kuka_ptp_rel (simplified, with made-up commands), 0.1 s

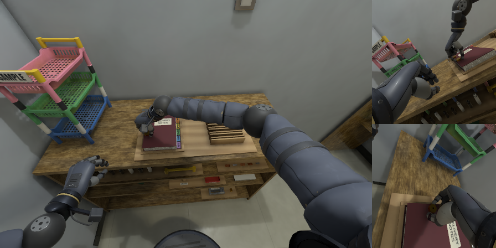R joints 72 8 -89 71 68 -46 9, 580 111 63, 0 0 -100, 53 85 0, 15, tips 16 27 124, 15 68 126, 7 45 69, -10 42 62, -22 41 56. L joints -7 78 -45 140 -41 -52 107, 406 248 102, 55 -14 -82, -83 4 -56, 8, tips 15 -35 124, 21 -58 126, 4 -58 125, -12 -59 122, -28 -61 109. Torso joints 702. Base. Head -8 48. Camera 128 -10 612, 66 -9 -75, -13 -99 0

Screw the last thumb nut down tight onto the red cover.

R: GRIP(12.8)
R: SET_thumb({thumb_x -5.4, thumb_y 2.8, thumb_z 0.0})
R: SET_index({index_x 5.6, index_y -2.6, index_z 0.0})
